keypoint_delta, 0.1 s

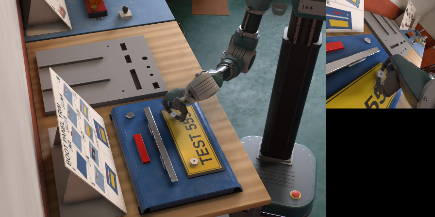R 49 1226 1276, -4 100 -2, -69 -1 73, 11, tips 18 28 107, 18 64 108, 7 45 63, -10 43 56, -22 42 51. Base. Camera 1271, 1 68 73, 100 -1 0

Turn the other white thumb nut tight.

R499502502508500499493499495t499498500i500502500m500499501r500500500l500500500 B500500500
